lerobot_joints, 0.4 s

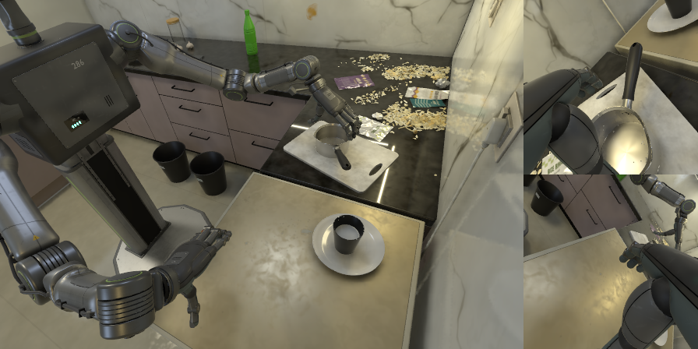R joints 49 25 70 71 -109 -88, 722 -240 136, 20 15 -97, -34 94 7, 114, tips 17 -38 129, 25 149 130, 5 150 131, -15 150 126, -35 145 104. L joints 40 36 72 47 -74 -18, 800 435 95, 7 -3 -100, -94 34 -8, 114, tips 18 39 129, 25 -149 130, 5 -149 132, -15 -150 127, -35 -146 103. Torso joints 767. Camera 1014 -387 728, -39 59 -71, 88 46 -11
{"right_j1.pos": 49.0, "right_j2.pos": 24.8, "right_j3.pos": 70.0, "right_j4.pos": 71.4, "right_j5.pos": -108.6, "right_j6.pos": -88.4, "right_grip.pos": 100, "right_thumb_x.pos": 17.5, "right_thumb_y.pos": -38.1, "right_thumb_z.pos": 128.9, "right_index_x.pos": 24.9, "right_index_y.pos": 149.2, "right_index_z.pos": 129.9, "right_middle_x.pos": 4.9, "right_middle_y.pos": 149.7, "right_middle_z.pos": 131.1, "right_ring_x.pos": -15.1, "right_ring_y.pos": 150.3, "right_ring_z.pos": 126.2, "right_little_x.pos": -35.1, "right_little_y.pos": 144.5, "right_little_z.pos": 104.4, "left_j1.pos": 39.7, "left_j2.pos": 36.0, "left_j3.pos": 72.2, "left_j4.pos": 47.0, "left_j5.pos": -73.6, "left_j6.pos": -17.8, "left_grip.pos": 100, "left_thumb_x.pos": 18.0, "left_thumb_y.pos": 38.5, "left_thumb_z.pos": 129.0, "left_index_x.pos": 25.3, "left_index_y.pos": -149.0, "left_index_z.pos": 130.1, "left_middle_x.pos": 5.2, "left_middle_y.pos": -149.4, "left_middle_z.pos": 131.6, "left_ring_x.pos": -14.9, "left_ring_y.pos": -150.3, "left_ring_z.pos": 126.8, "left_little_x.pos": -35.5, "left_little_y.pos": -145.8, "left_little_z.pos": 103.0, "t1.pos": 766.8}

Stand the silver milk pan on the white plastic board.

{"right_j1.pos": 49.0, "right_j2.pos": 24.8, "right_j3.pos": 70.0, "right_j4.pos": 71.3, "right_j5.pos": -108.6, "right_j6.pos": -88.4, "right_grip.pos": 100, "right_thumb_x.pos": 17.5, "right_thumb_y.pos": -38.1, "right_thumb_z.pos": 129.6, "right_index_x.pos": 24.9, "right_index_y.pos": 149.8, "right_index_z.pos": 129.8, "right_middle_x.pos": 5.0, "right_middle_y.pos": 150.2, "right_middle_z.pos": 130.4, "right_ring_x.pos": -15.2, "right_ring_y.pos": 150.3, "right_ring_z.pos": 126.2, "right_little_x.pos": -35.1, "right_little_y.pos": 146.0, "right_little_z.pos": 103.3, "left_j1.pos": 40.9, "left_j2.pos": 40.1, "left_j3.pos": 80.1, "left_j4.pos": 49.5, "left_j5.pos": -80.8, "left_j6.pos": -11.8, "left_grip.pos": 100, "left_thumb_x.pos": 18.2, "left_thumb_y.pos": 38.4, "left_thumb_z.pos": 129.1, "left_index_x.pos": 25.2, "left_index_y.pos": -149.0, "left_index_z.pos": 130.1, "left_middle_x.pos": 5.3, "left_middle_y.pos": -149.5, "left_middle_z.pos": 131.5, "left_ring_x.pos": -14.8, "left_ring_y.pos": -150.3, "left_ring_z.pos": 126.8, "left_little_x.pos": -35.3, "left_little_y.pos": -145.9, "left_little_z.pos": 103.0, "t1.pos": 766.8}
